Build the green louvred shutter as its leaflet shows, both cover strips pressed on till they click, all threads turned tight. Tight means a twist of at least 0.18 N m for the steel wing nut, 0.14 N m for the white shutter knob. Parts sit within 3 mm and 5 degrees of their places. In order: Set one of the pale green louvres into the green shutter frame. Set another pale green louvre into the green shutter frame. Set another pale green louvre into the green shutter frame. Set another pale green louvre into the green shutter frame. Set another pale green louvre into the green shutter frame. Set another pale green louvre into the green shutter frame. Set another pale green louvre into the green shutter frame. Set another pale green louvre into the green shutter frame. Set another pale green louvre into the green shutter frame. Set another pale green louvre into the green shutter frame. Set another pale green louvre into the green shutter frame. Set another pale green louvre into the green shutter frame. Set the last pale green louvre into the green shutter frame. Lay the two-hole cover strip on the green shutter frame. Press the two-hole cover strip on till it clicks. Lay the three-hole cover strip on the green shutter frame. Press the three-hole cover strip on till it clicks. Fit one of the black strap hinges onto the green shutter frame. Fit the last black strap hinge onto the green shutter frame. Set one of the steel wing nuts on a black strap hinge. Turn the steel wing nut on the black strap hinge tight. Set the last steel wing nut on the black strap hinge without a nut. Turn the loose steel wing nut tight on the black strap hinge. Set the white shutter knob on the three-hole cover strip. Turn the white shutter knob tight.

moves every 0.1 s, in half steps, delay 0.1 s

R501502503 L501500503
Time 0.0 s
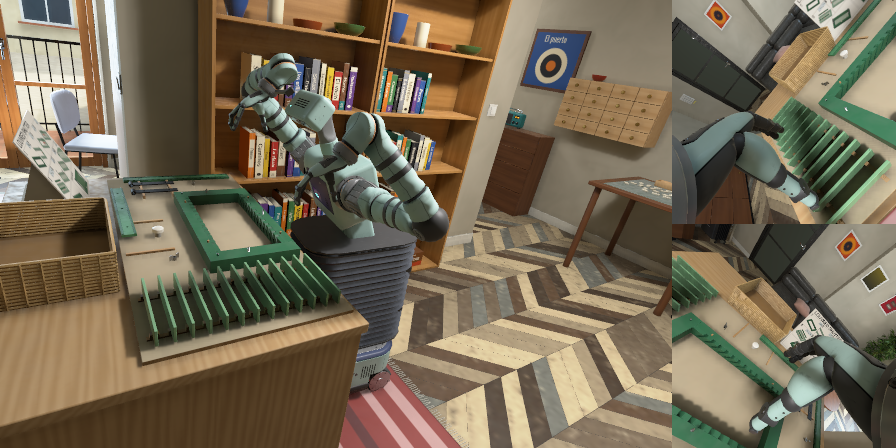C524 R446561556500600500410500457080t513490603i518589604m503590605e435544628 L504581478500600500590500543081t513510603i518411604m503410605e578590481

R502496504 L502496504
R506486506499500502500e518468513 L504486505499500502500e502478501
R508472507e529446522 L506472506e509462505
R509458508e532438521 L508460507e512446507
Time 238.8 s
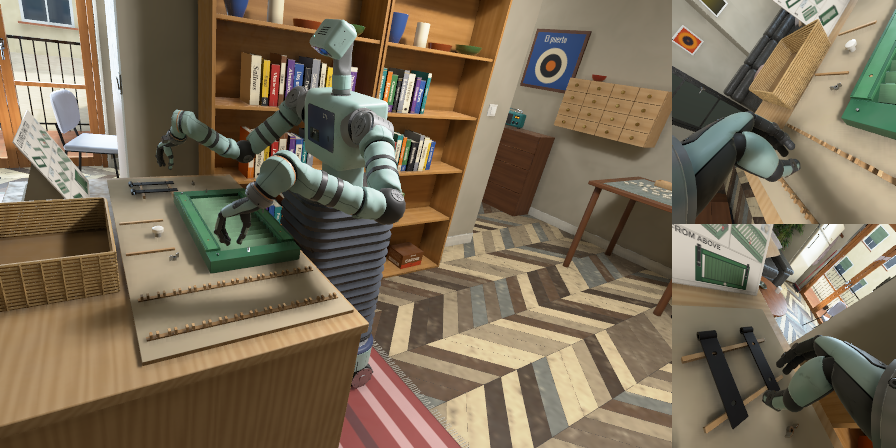C524 R356617610501600499424502565035t513516604i520564605m505564605e421602643 L460604456501600500598499519012t512473604i520449605m506448605e549583483

R435524521501544503500
R446542518499536502500
R470546512499520502500
R489536507499508504500
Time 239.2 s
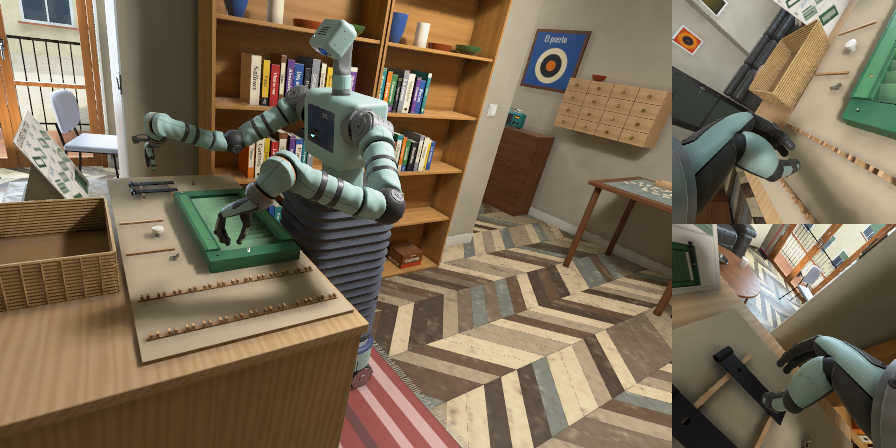C524 R342623614502600500447501585038t513514604i520564605m505565605e414593638 L460604456501600500598499519012t512473604i520449605m506448605e549582483

R499520504e493494506
R501508503
hold
hold
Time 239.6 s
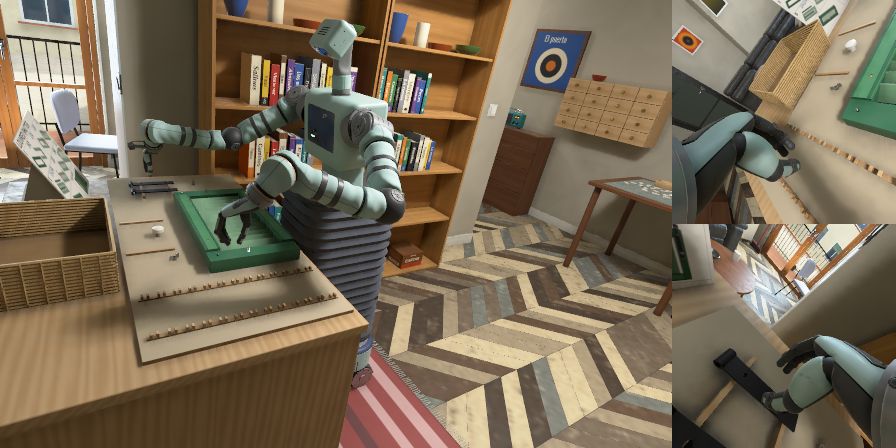C524 R342627614500600499449501586038t513514604i520564605m505565605e414592640 L460604456501600500598499519012t512473604i520449605m506448605e549582482

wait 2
R503500503
R505498504
R505498504
hold
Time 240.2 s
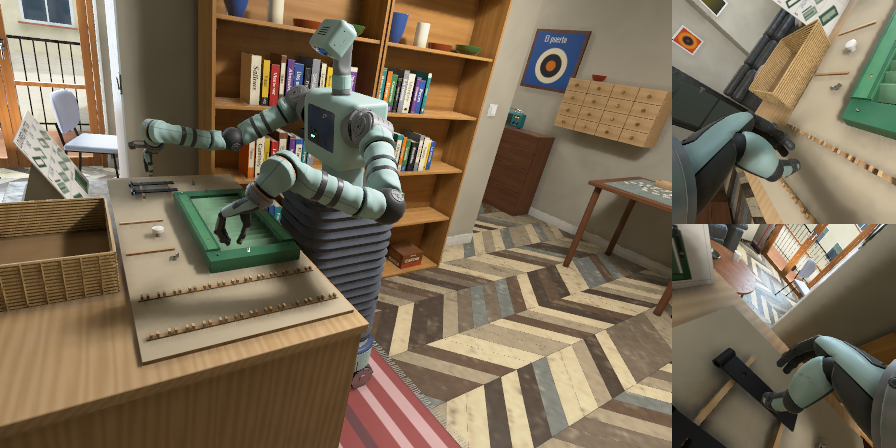C524 R342627615500600499449501586038t513514604i520564605m505565605e414593640 L460604456501600500598499519012t512473604i520449605m506448605e549583482

hold
R502518501
R504534500501500498500
R504536500
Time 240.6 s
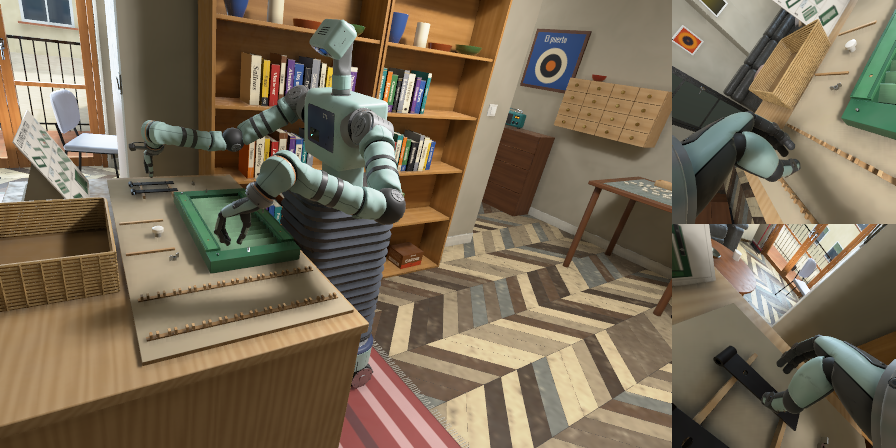C524 R343630615501600500449501586038t513514604i520564605m505565605e415593640 L460604456501600500598499519012t512473604i520449605m506448605e549583482

R503534499
R502532501
R501524503
R501514503
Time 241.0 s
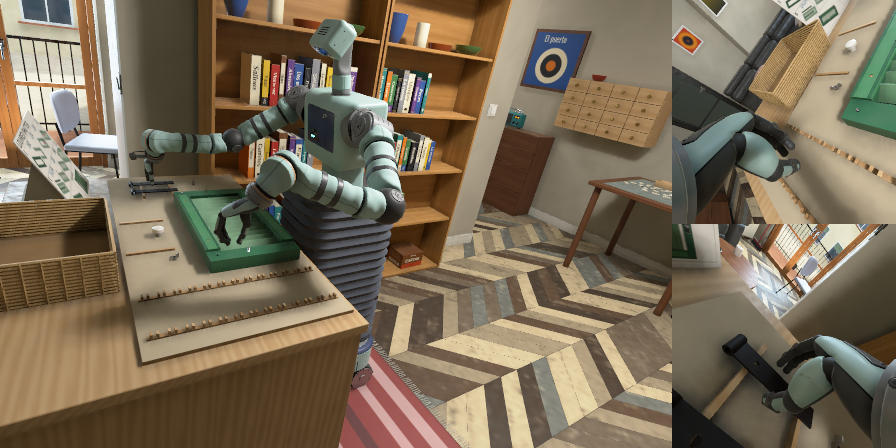C524 R343637614501600500449501586038t513514604i520564605m505565605e415594639 L460604456501600500598499519012t512473604i520449605m506448605e549583482

hold
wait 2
Rt500505500i500496500m500495500
hold
Ri500496500m500495500
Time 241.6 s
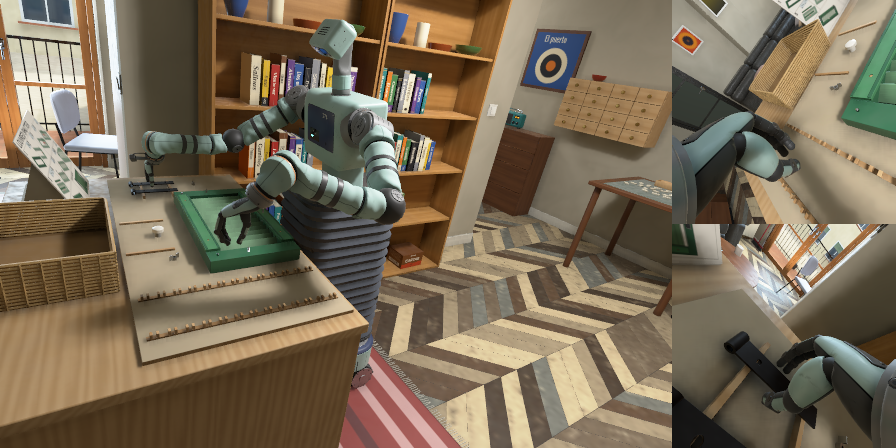C524 R343637614501600500449501586034t513516604i520563605m505562605e415594639 L460604456501600500598499519012t512473604i520449605m506448605e549583482

Rt500504500i500496500m500495500
Ri500496500m500495500
Rt500503500i500496500m500495500
Rt500504500i500496500m500501500
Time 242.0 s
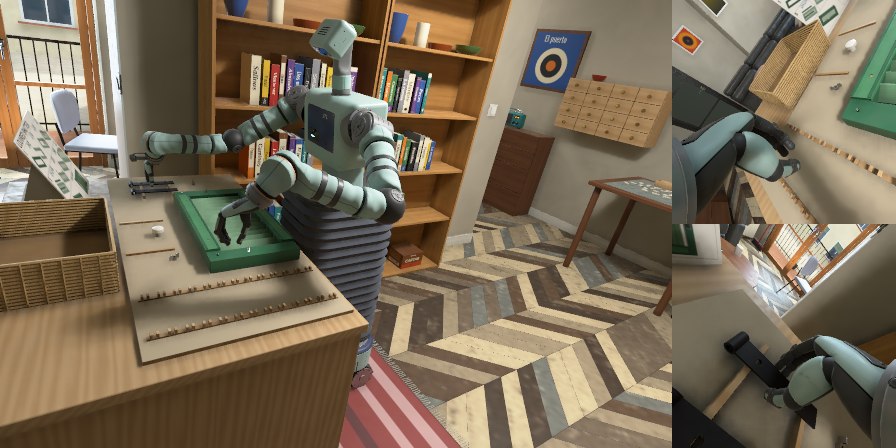C524 R343637614501600500449501586024t513520604i520558605m505557605e415594639 L460604456501600500598499519012t512473604i520449605m506448605e549583482

Rt500499500i500496500m500501500
Rt500503500i500499500m500497499
Rt500510498i499496499m500493498
Rt501518495i499493498m500490497
Rt502519494i499492497
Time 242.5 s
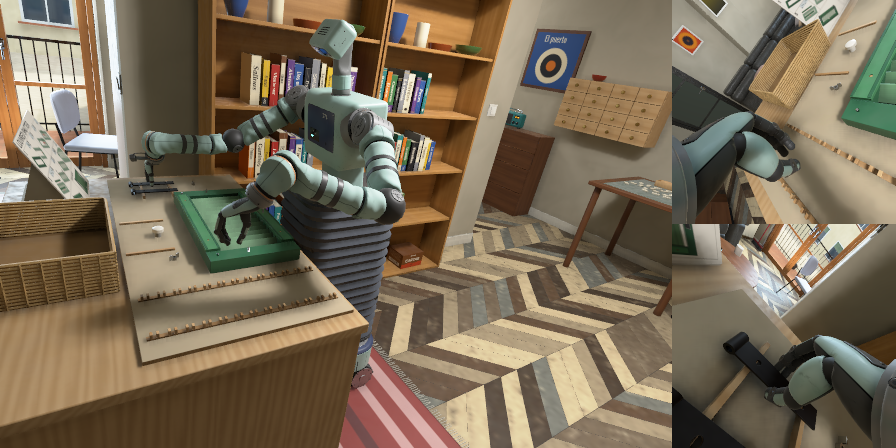C524 R343637614501600500449501586021t513522604i520555605m506555605e415594639 L460604456501600500598499519012t512473604i520449605m506448605e549583482

Rt502519494i499491497m499490496
hold
Rm499489496
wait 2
R501478503
R501454503
R502436501
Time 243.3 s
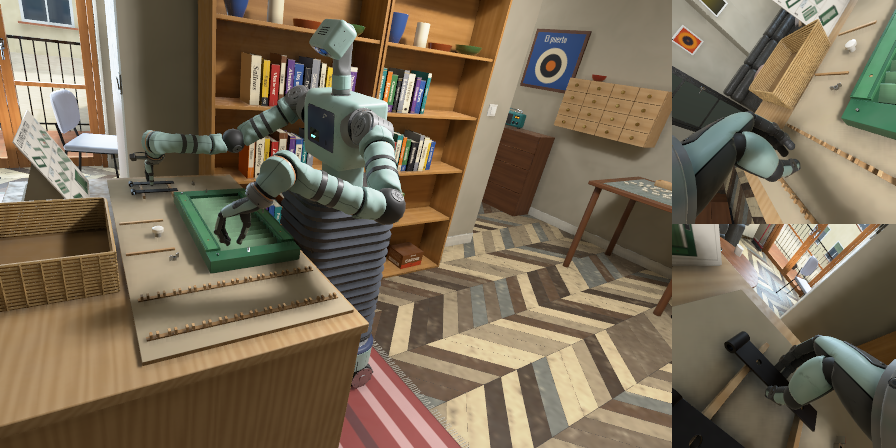C524 R343634614501600499449501586020t513522604i520555605m505555605e415594640 L460604456501600500598499519012t512473604i520449605m506448605e549583482

R502426501
R501436503e489482490
R501458503
R501478503
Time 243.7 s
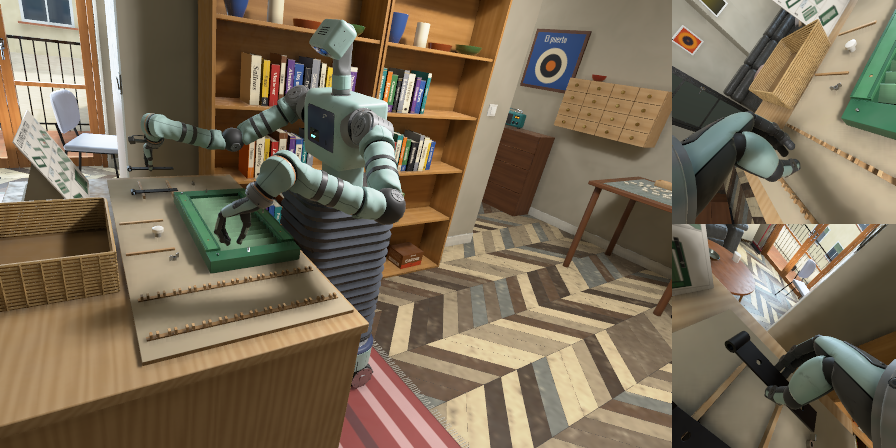C524 R343620614501600499449501586020t514522604i520555605m505555605e414592638 L460604456501600500598499519012t512473604i520449605m506448605e549583482

hold
hold
hold
B498503500
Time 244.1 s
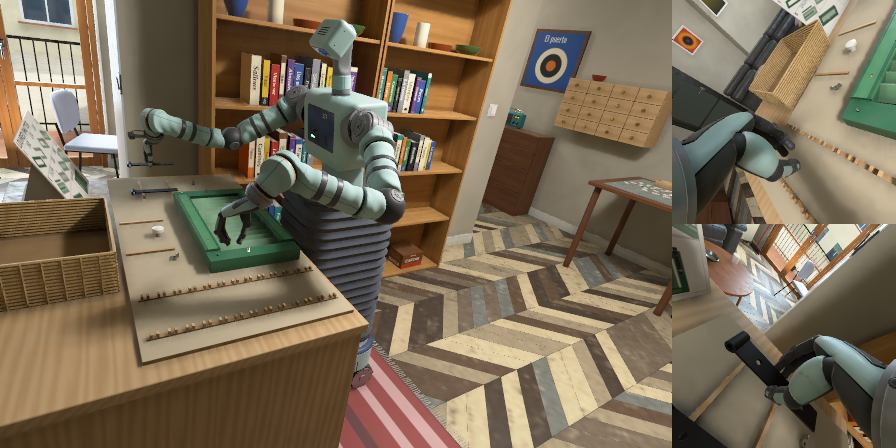C524 R343618614501600499449501586020t514522604i520555605m505555605e414592638 L460604456501600500598499519012t512473604i520449605m506448605e549583482

B493511500
B485523500
B478534500
B473542499
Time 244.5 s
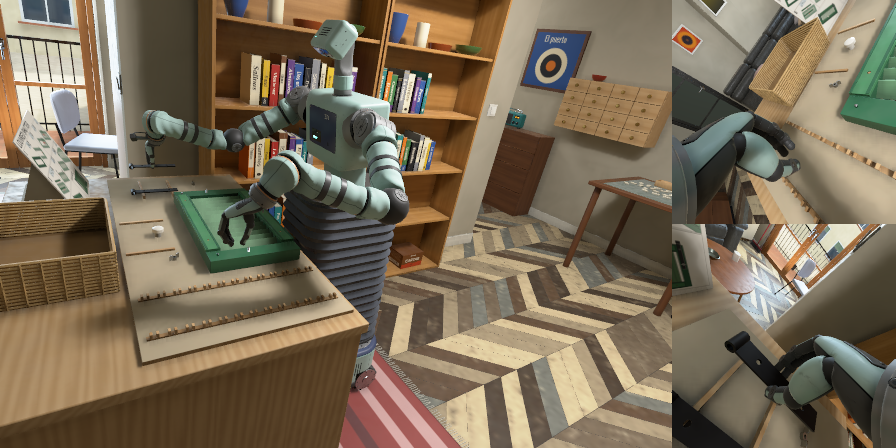C524 R349619611502600499449502586020t514522604i520555605m505555605e424592633 L466604453501600499598499519012t512473604i520449605m506448605e559582478

Rt500519494 B470547499
B469548500
R497504503 B470545500
B474540500
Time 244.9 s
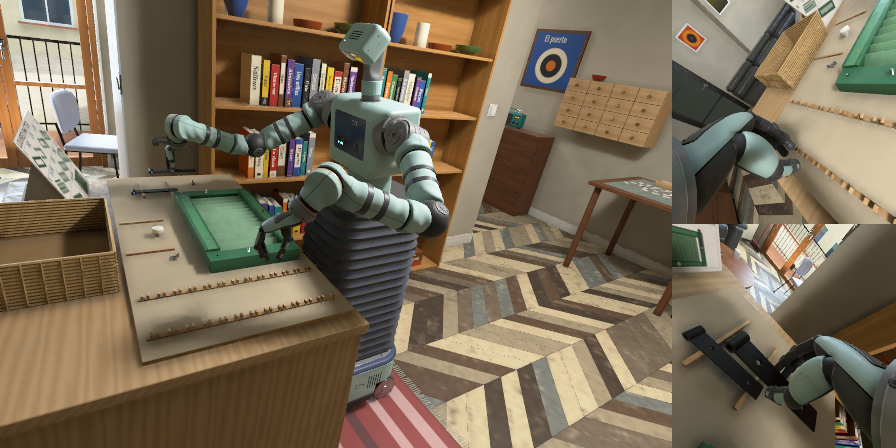C524 R373617600501600500449501586020t513522604i520555605m505555605e446592622 L490604441500600500598500519012t512473604i520449605m506448605e581583467

B479532500
B486521500
B494510500
hold
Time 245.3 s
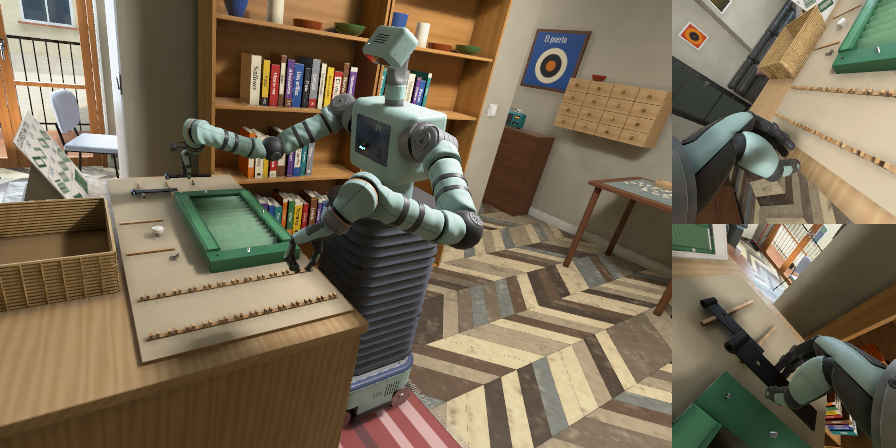C524 R387617593500600500449500586020t513522604i520555605m505555605e457591617 L503604435500600500598500519012t512473604i520449605m506448605e591583461

hold
hold
hold
hold
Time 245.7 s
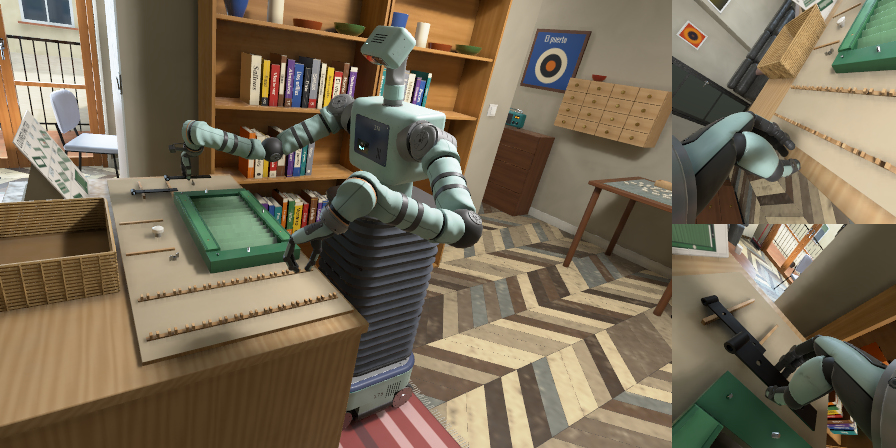C524 R385619594501600499449501586020t513522604i520555605m505555605e457592617 L502604435501600500598499519012t512473604i520449605m506448605e592583461

hold
hold
hold
hold
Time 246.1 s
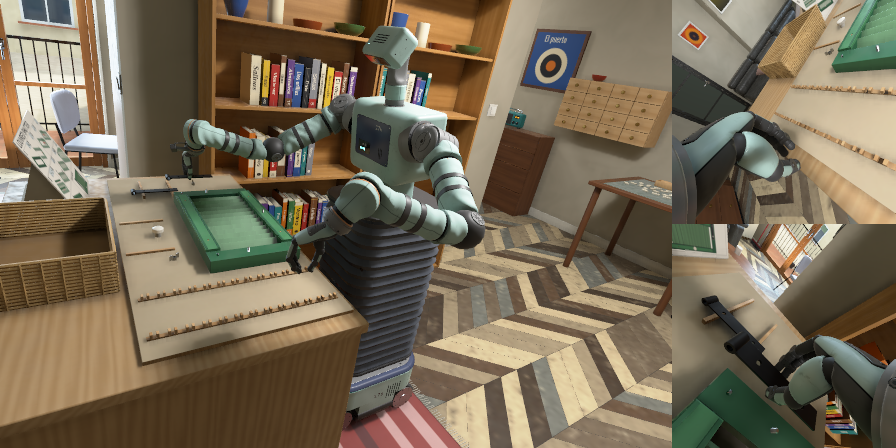C524 R386618593501600500449501586020t513522604i520555605m505555605e457592617 L503604435501600500598499519012t512473604i520449605m506448605e591583461

R512500492
R522502480
R525514477501500503500
R522528480
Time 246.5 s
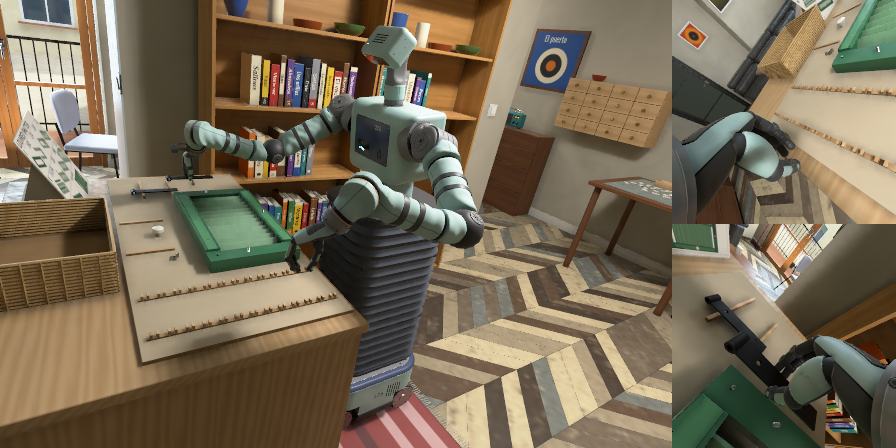C524 R388619591500600500449501586020t513522604i520555605m505555605e459594615 L502604435501600500598499519012t512473604i520449605m506448605e591583462

R513530488
R505524498
R501514503
hold
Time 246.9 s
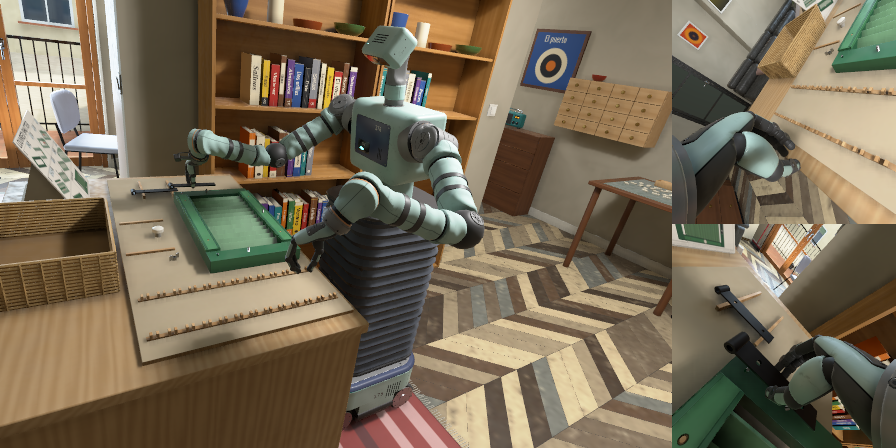C524 R391624588500600500449500586020t513522604i520555605m505555605e461596614 L502604435501600500598499519012t512473604i520449605m506448605e591583462

hold
hold
R502506501500498500500
R502510501500496500500
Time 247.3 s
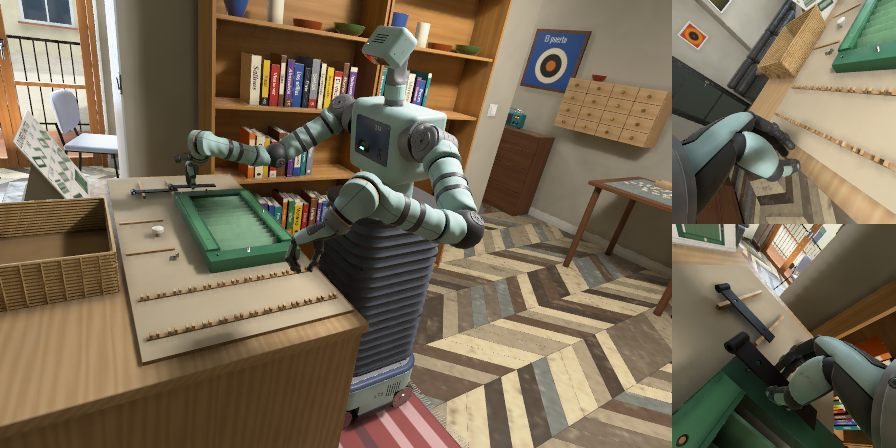C524 R391625588500600500448500586020t513522604i520555605m505555605e461596615 L503604435501600500598499519012t512473604i520449605m506448605e591583461

R502510501
R499508502
R499508502
hold
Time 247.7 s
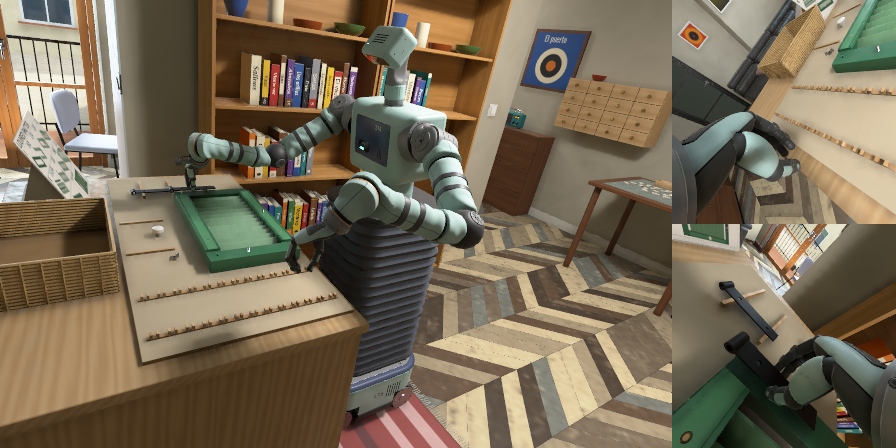C524 R391627588500600500447500585020t513522604i520555605m505555605e461596615 L502604435501600500598499519012t512473604i520449605m506448605e591583461

R501502503
R502502501
R504504501
R503504503
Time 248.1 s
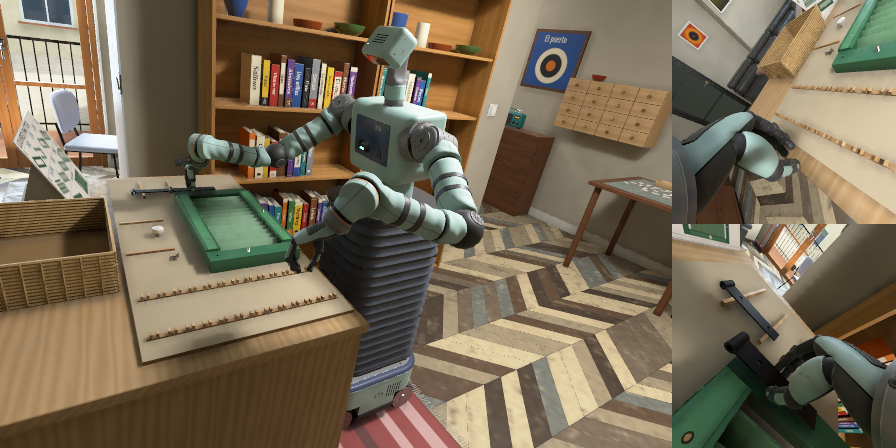C524 R391627588500600500447500585020t513522604i520555605m505555605e461597615 L502604435501600500598499519012t512473604i520449605m506448605e591583461

R501506503501500498500
R499506502501498496500
R500506500501498496500
R502506501501498496500
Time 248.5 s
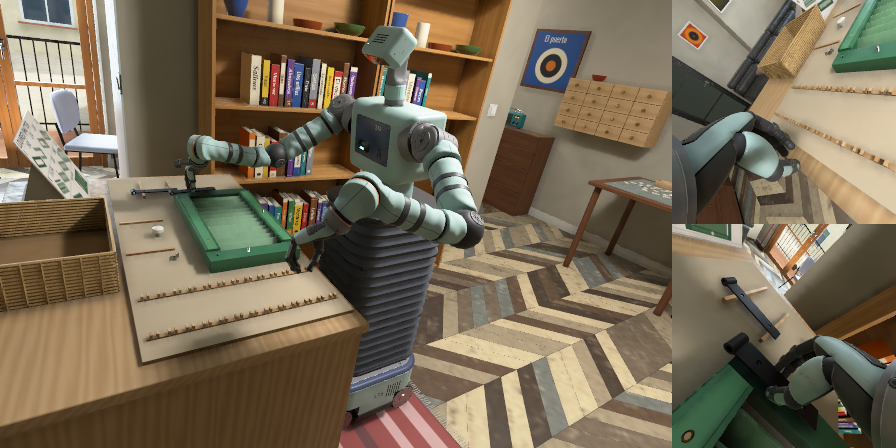C524 R391629588502600501447500585020t513522604i520555605m505555605e460596615 L502604435501600500598499519012t512473604i520449605m506448605e591583461

R501504503501500498500
R499504504501504498500
hold
R501504503501500498500
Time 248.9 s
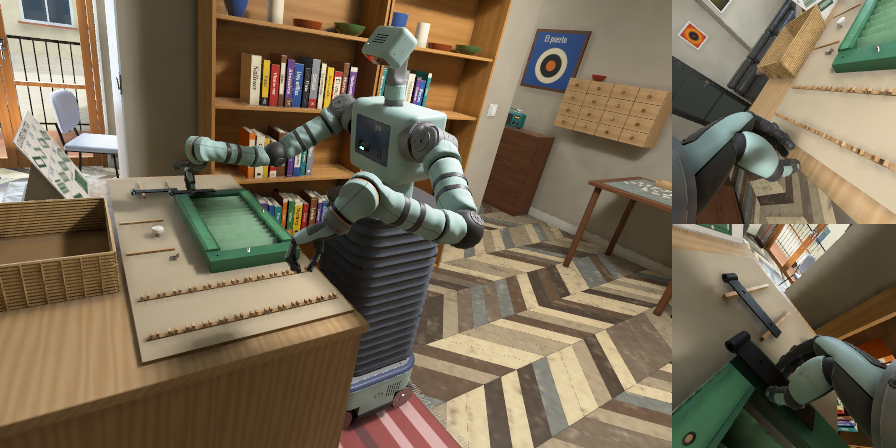C524 R390629588504600502448500585020t513522604i520555605m505555605e460595614 L502604435501600500598499519012t512473604i520449605m506448605e591583461

hold
hold
R502502501t501514496i500493499m500492497
Rt500505499i500498500m500497499
Rt500499500i500501500m500501500
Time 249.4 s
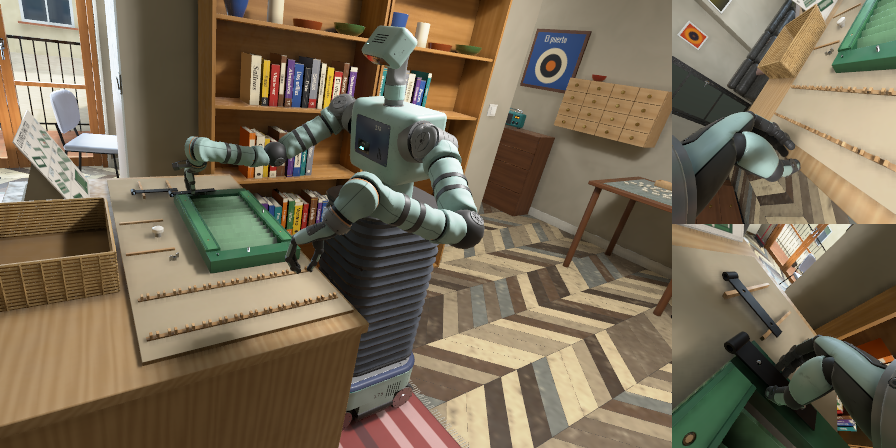C524 R391630588505600503447500585021t513522604i520556605m506555606e460595614 L503604435501600500598499519012t512473604i520449605m506448605e591583462

R501502503500498500500t500499500m500501500
Rt500498500i500502500m500502500
R501502503500500500500t500498500i500502500m500502500
Rt500496500i500504500m500503500
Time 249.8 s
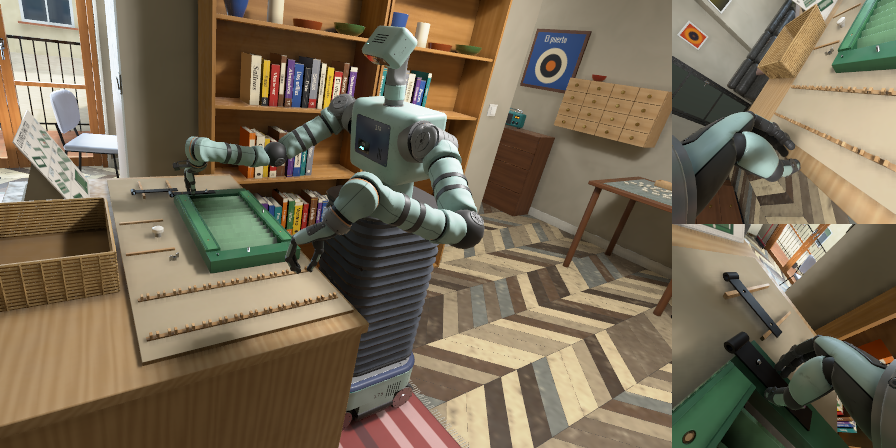C524 R391630588504600503447500585024t513520604i520557605m506557606e460595614 L502604435501600500598499519012t512473604i520449605m506448605e591583461

Rt500497500i500505500
hold
Ri500502500
hold
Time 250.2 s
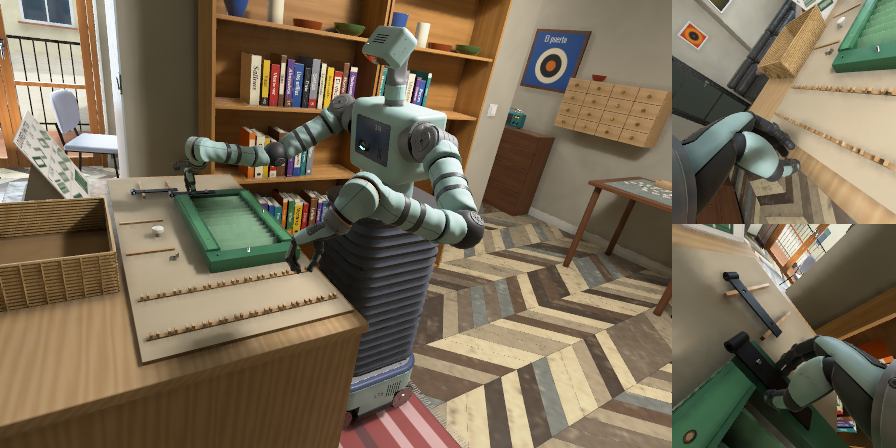C524 R391630588504600503447500585031t513517604i520561605m506560606e460595614 L503604435501600500598499519012t512473604i520449605m506448605e591583462

hold
R501500503
R501488503i499500500
R501474503i500499500m500502500
R501464503
R502460501t500501500m500501499e492486493
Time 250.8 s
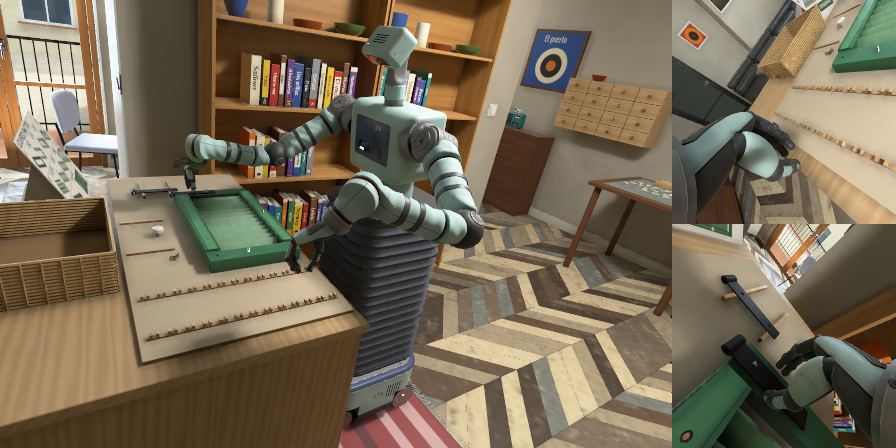C524 R391626588504600503447500585031t513517604i519561605m506561606e460594613 L502604435501600500598499519012t512473604i520449605m506448605e591583462

R502466501
R501476503
R501488503
hold
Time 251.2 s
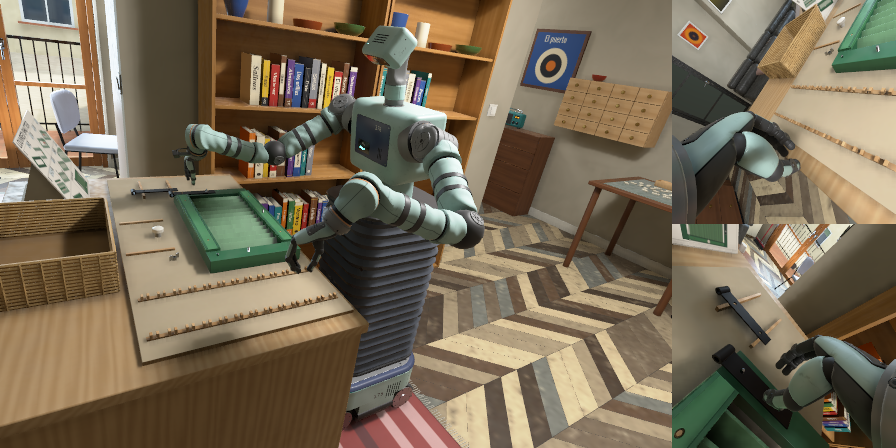C524 R391619588504600503447500585031t513517604i520561605m506561605e459593612 L503604435501600500598499519012t512473604i520449605m506448605e591583461

hold
hold
R503512503499502504500
R505520504496502505500
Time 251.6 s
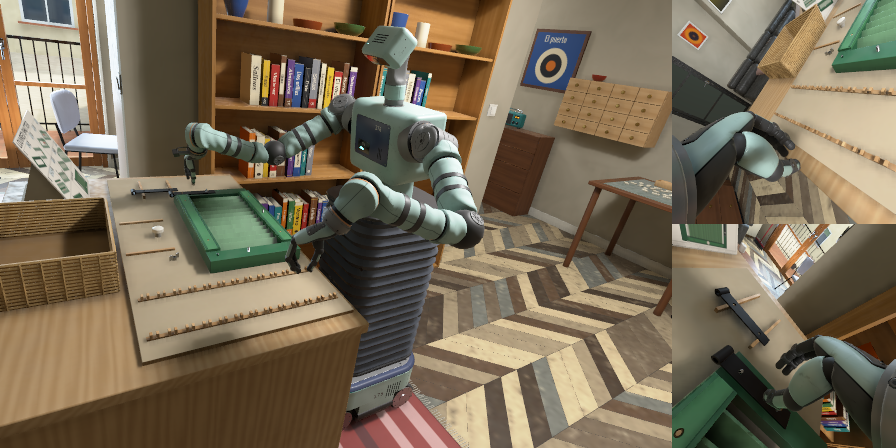C524 R391619588503600502447500585031t513518604i520561605m506561605e460594612 L502604435501600500598499519012t512473604i520449605m506448605e591583462

R504520506496502505500
R502516505496502505500
R502510505499502504500
R501504503
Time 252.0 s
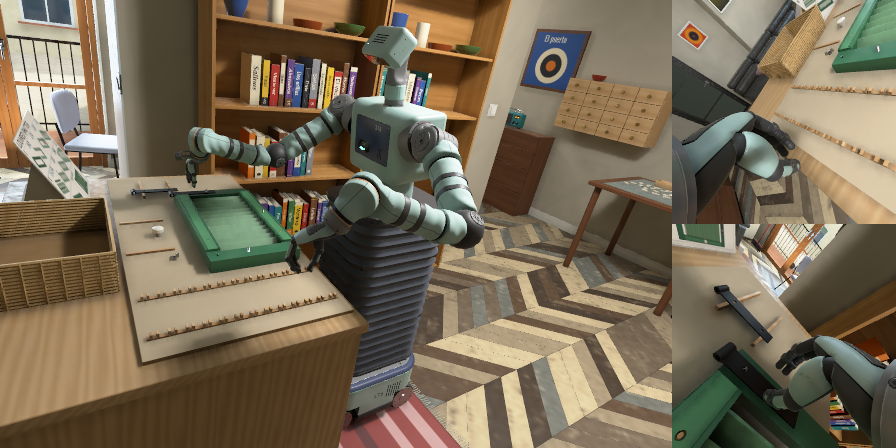C524 R391623588500600500449500586031t513518604i520561605m506561605e461596614 L503604435501600500598499519012t512473604i520449605m506448605e591583461

hold
hold
Rt501506500i498496501m498495501
Rt500508500
Rt500508500i499496500m498495501
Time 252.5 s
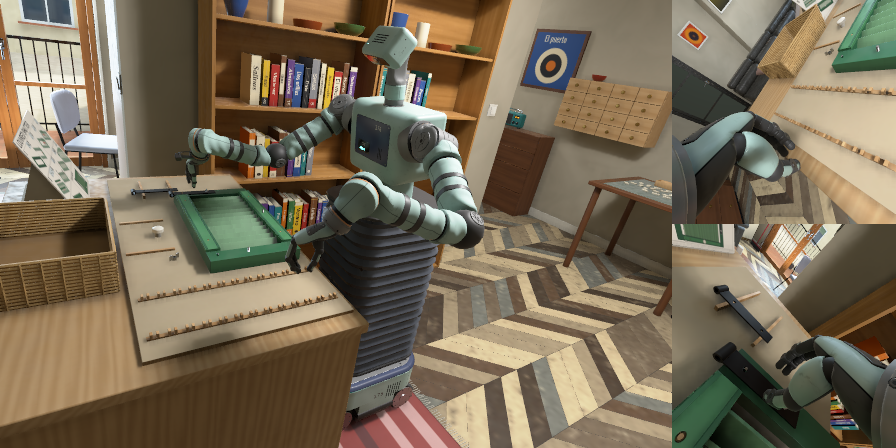C524 R391623588500600500449500586026t513520605i519559606m505559605e461596614 L502604435501600500598499519012t512473604i520449605m506448605e591583462

Rt501509500i500495500m499495500
Ri500495500m500494500
Ri500495500m500494499
Ri500495499
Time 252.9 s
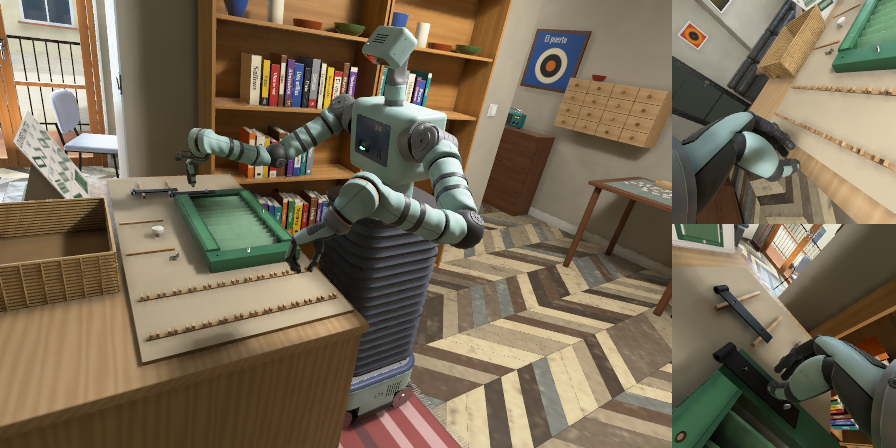C524 R391623588500600500449500586010t514530605i518553606m503552606e461596614 L502604435501600500598499519012t512473604i520449605m506448605e591583462

hold
Rm500499500
hold
hold
R501514503
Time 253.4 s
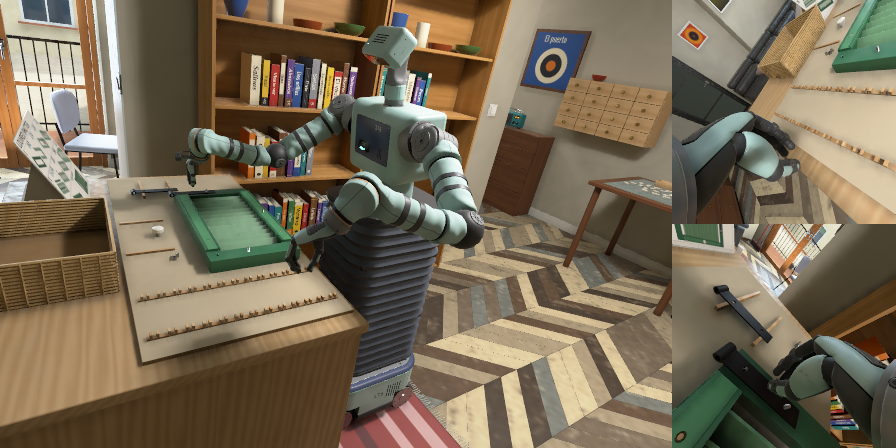C524 R391623588500600500449500586006t514531605i518549605m503549605e461596614 L502604435501600500598499519012t512473604i520449605m506448605e591583462

R503526503498500499500
R501526503
R500520504
R500514504
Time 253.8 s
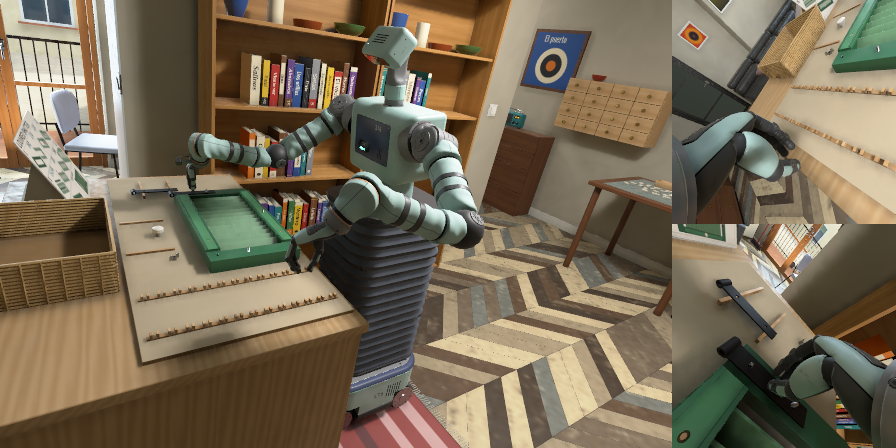C524 R391627588500600500449500586006t514531605i518549605m503549605e461597615 L502604435501600500598499519012t512473604i520449605m506448605e591583462

R501510503
R502506501
hold
R501502503
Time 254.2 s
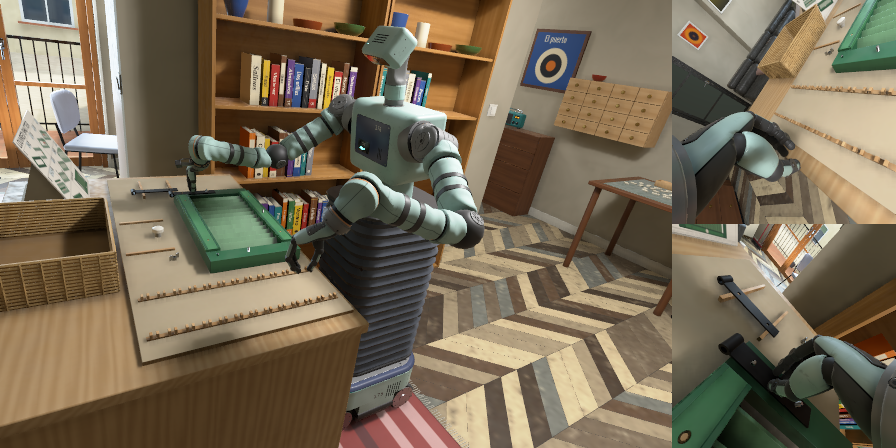C524 R391629588500600500449500586006t514531605i518549605m503549605e461597616 L503604435501600500598499519012t512473604i520449605m506448605e591583462

R500504506
R500504504
R502504501t499500500
R502506501
Rt498499500
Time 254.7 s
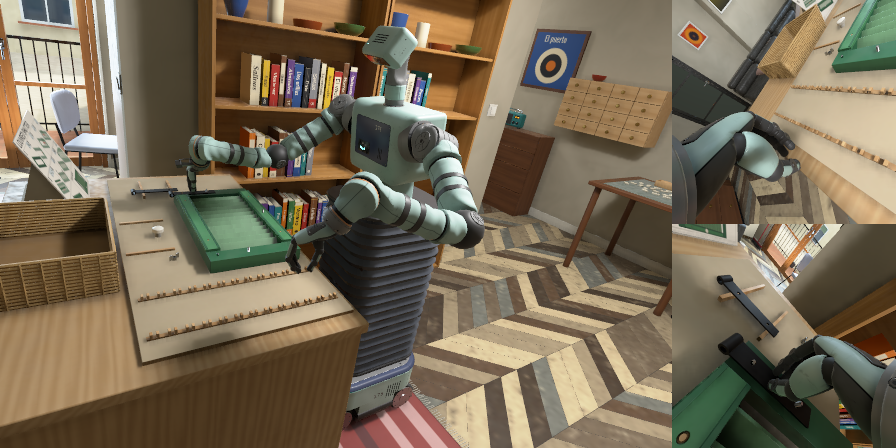C524 R391629588500600500449500586005t514531604i518549605m503549605e461597616 L503604435501600500598499519012t512473604i520449605m506448605e591583461

Rt497498500
R499504502t497497501
R499496502t496497501i499499501m500499500
R501486503t497497501
R501468503t500499500
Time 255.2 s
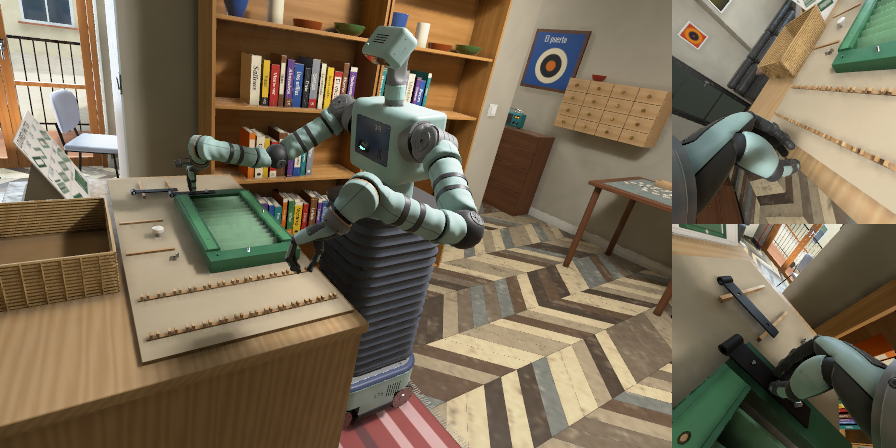C524 R391627588500600500449500586007t511529605i517549606m503548605e461597615 L502604435501600500598499519012t512473604i520449605m506448605e591583461

R501456503t503501499i500500499m500501500
R501452503t503502499m500501500
R501458503t502502500
R501476503
